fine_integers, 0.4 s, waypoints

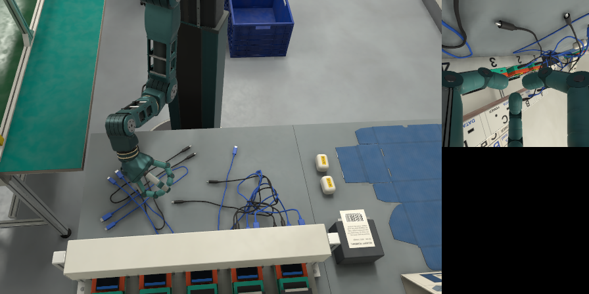R 455 162 97, 9 84 -54, -57 49 66, 21, tips 0 -19 136, 16 9 136, -16 9 136. Base. Camera 838 427 1086, -50 -15 -85, -35 94 4
45492,16154,9679,-6848,23776,12547,2105,0,-1910,13625,1625,938,13638,-1612,931,13610,0,0,0

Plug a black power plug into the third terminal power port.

45068,16318,10120,-747,23378,13515,2132,0,-1904,13696,1673,908,13654,-1660,901,13627,-9,0,3
